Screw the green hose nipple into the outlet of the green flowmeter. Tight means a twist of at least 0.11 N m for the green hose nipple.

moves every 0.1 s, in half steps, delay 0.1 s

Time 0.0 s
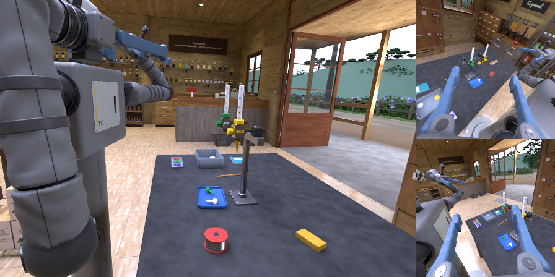C513 R458483386532508594595498468124e446561324 L444472496568533434434488426124e437510585

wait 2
R497498504498498498500
R494496509497496495500e499494494
R491494517495492493500e498488487
R485492526494488491500e495484483
R482490533492482488500e494480479
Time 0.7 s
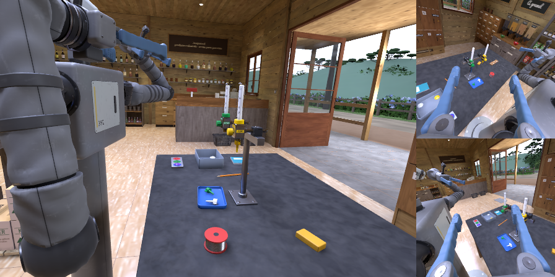C513 R457483387530509595595495470124e446559322 L444472496568533434434488426124e437510585

R476488540491478484500e493474472
R471486548491474482500e490470468
R464486552491472482500e488464463
R459484558493468484500e485460461
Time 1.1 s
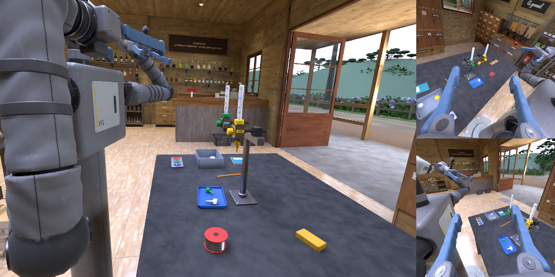C513 R454481394520512597597486482124e444554317 L444472496568533434434488426124e437510585

R457484559496466487500e481454458
R456482561500464490500e478452455
R456478561505464495500e472448454
R460474562510464500500e468444451
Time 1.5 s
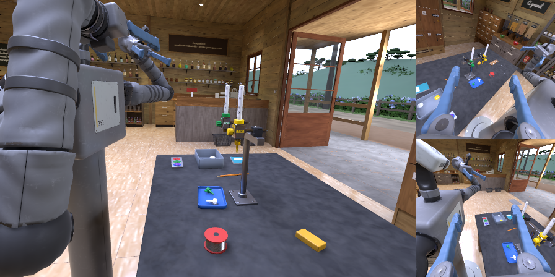C513 R447478403503515599598478501124e441546310 L444472496568533434434488426124e437509585

R469470559515468507500e462440450
R482466556520474514500e456438451
R503462549526484523500e450436452
R531460544531494530500e442434453
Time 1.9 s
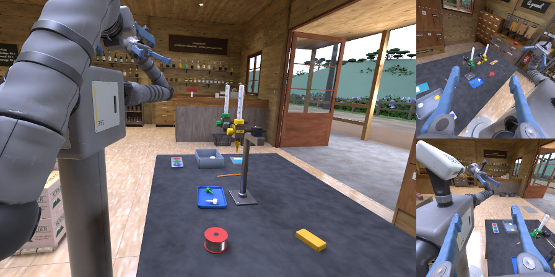C513 R442473413485508599597481516124e435535302 L444472496568533434434488426124e437509585

R565462536534508539500e433432453
R601468525534522545500e427430454
R641484508535538551500e420430459
R678506484532554559500e415432462
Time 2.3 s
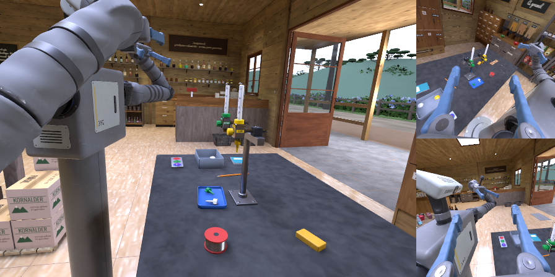C513 R451467419488488599599499512124e425524295 L444472496568533434434488426124e437509585

R710534455529568564500e412434468
R729566418524580569500e411438474
R737602381519588575500e411442477
R733640339514594580500e410448483
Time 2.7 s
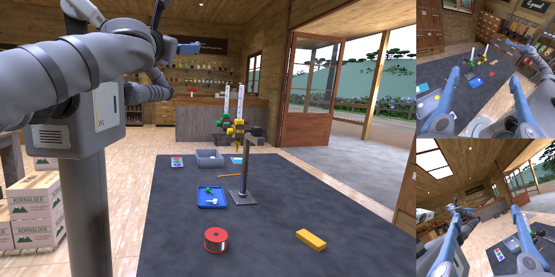C513 R483472412529475593592533480124e412515290 L444472496568533434434488426124e437510585

R714674297511598583500
R682704263506604580500
R636718246495604574500e420470495
R585716257478596567500e435480498
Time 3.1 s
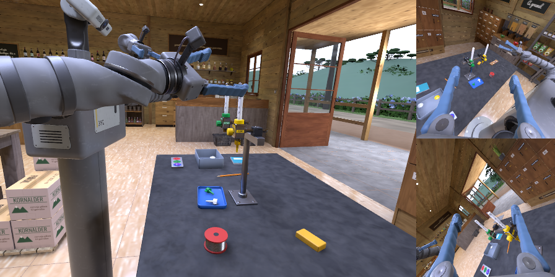C513 R517498381577494563550567445124e399508289 L444472496568533434434488426124e437510585

R541696286461580560500e455492500
R508676325445562555500e476500500
R483648371434538551500e496504499
R466622410426518549500e510506500
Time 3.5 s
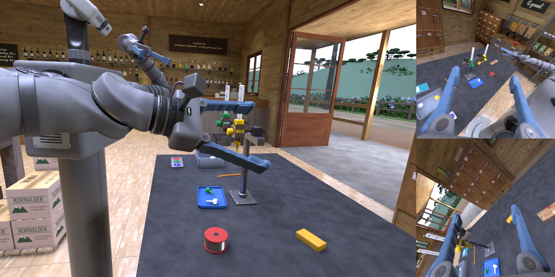C513 R525528349593529523501561421124e393507289 L444472496568533434434488426124e437510585

R455602437422500551500
R444588459421486553500
R438574474423474553500
R430564485427464554500
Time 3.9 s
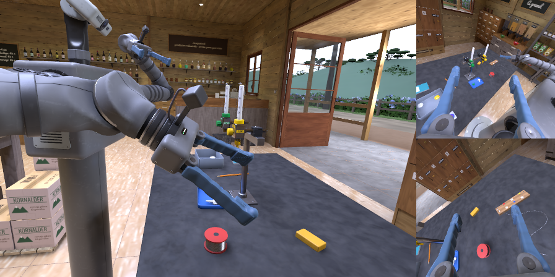C513 R518545338581558504488522403124e396508289 L444472496568533434434488426124e437510585

R426554491433456553500
R426544495438452552500
R425536496444448549500
R429528497449446547500
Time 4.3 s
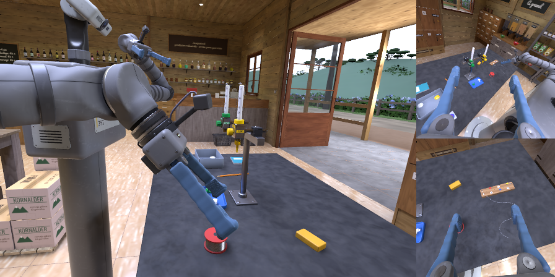C513 R506554336562578495510486402124e399508289 L444472496568533434434488426124e437510585

R431520498455446545500
R439514499460446541500
R445508498465450536500
R452504497470454531500
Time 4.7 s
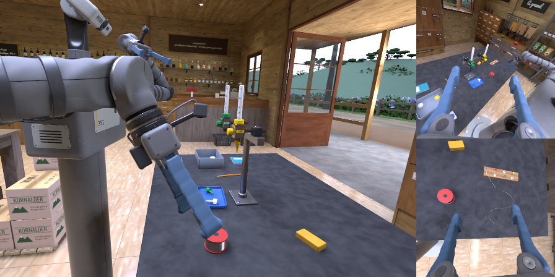C513 R495557335545589490543469415124e402509289 L444472496568533434434488426124e437510585

R458502496475458528500e514492501
R466500498480464523500
R472500497484470519500
R478500498487476516500
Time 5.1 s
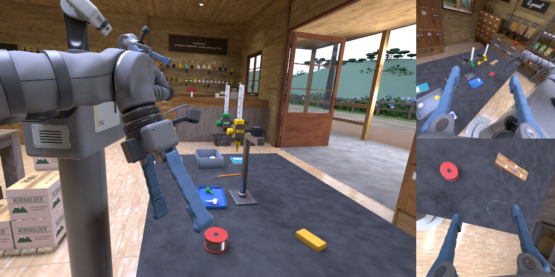C513 R489557335535593486564466432124e404508289 L444472496568533434434488426124e437510585

R484500497492486511500
hold
hold
hold
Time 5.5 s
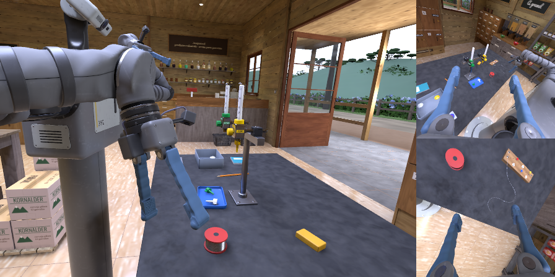C513 R486557335531594485572467439124e405507289 L444472496568533434434488426124e437510585

hold
R509506542495488503460
R515512584493478505460
R522518622488468508460
R524522635488464508500
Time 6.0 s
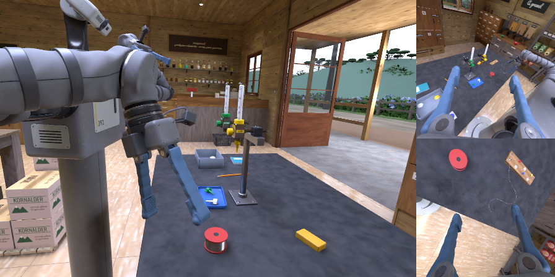C513 R488558342530594484576466445124e415507291 L444472496568533434434488426124e437509585

R521524638488462508500
R523528638488462508460
R522528636488462508460
R524530637488462508460
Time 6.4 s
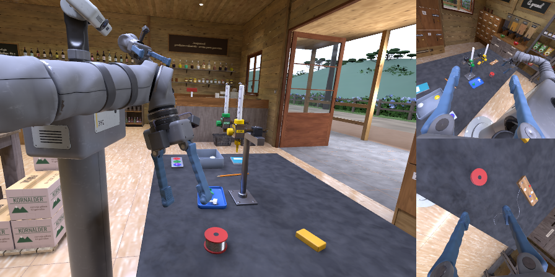C513 R491562363529594484587467464084e440506300 L444472496568533434434488426124e437509585

R522532636488462508460
R522532636488462508460
R522534636488460510500
R522536634488460510500
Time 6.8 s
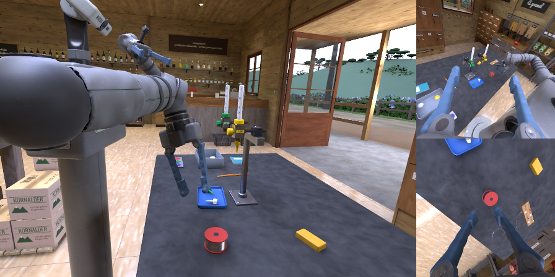C513 R495567385528594483594469485039e461507317 L444472496568533435434488426124e436509585

R522538634486458510500
R522540634486458508500
R522540634486456508500
R522542632488456508500
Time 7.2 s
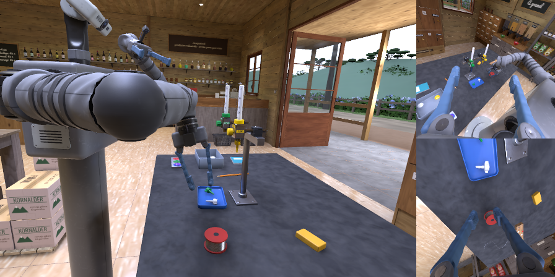C513 R499573406527595481596475509039e477509338 L444472496568533435434488426124e436509585

R521544630488454510500
R522546626486454510500
R520548622486454510500
R520548613486454508500
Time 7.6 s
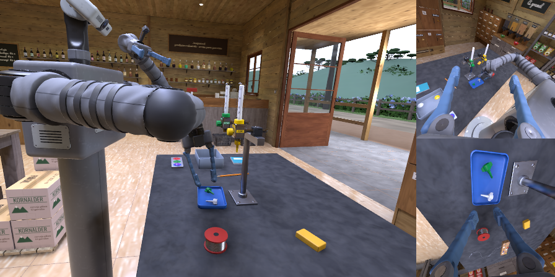C513 R502580427526595480592482534039e484516359 L444472496568533435434488426124e436509585

R517544597488458508500
R514538580491462506500
R510530555493472505500
R506522534495480503500
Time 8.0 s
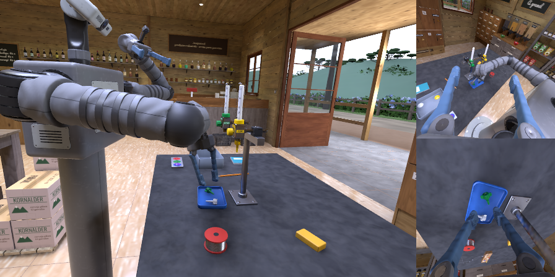C513 R504587442526594479583490555039e486523373 L444472496568533435434488426124e437509585

R505512517498488502500
hold
R502502502
hold
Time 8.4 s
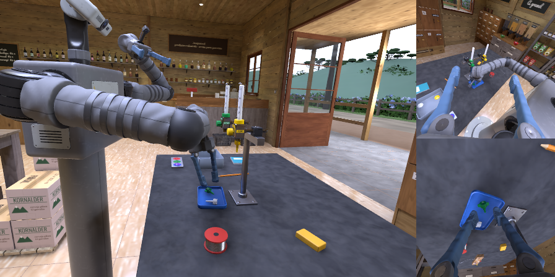C513 R505589445526594479579492561039e486525375 L444472496568533434434488426124e437510585

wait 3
R500502498
R500508498
R499512496
R499514496
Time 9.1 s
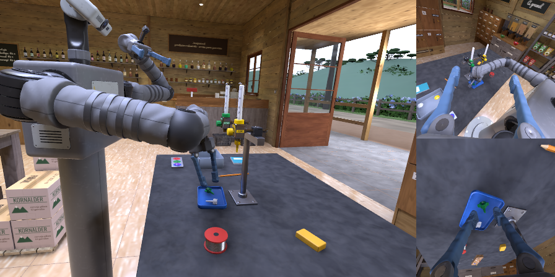C513 R505590445526594479579491561039e486525375 L444472496568533434434488426124e437510585

R498514498
R498516498
R498516500
R500516500
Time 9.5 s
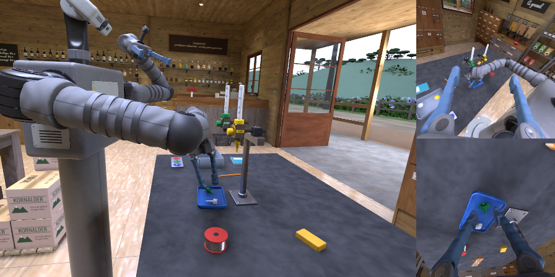C513 R505592444526594479579492561039e485527375 L444472496568533434434488426124e437510585

R500516500
R500516500
R500516500
R500514500
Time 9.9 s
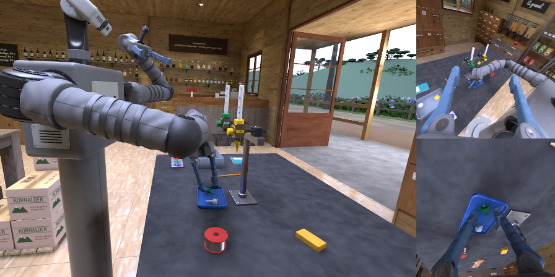C513 R505595444526594479579492561039e485529375 L444472496568533434434488426124e437510585

R500514500
R500514500
R500514500
R500512500
